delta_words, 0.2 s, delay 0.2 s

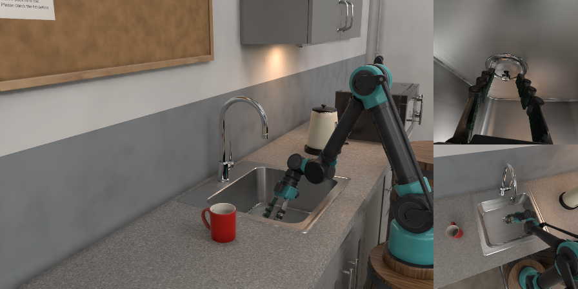R 194 750 1478, -48 83 -28, 50 -1 -87, 46. Camera 782, -1 28 96, 100 3 0

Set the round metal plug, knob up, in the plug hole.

R right 9 up 32 away 5
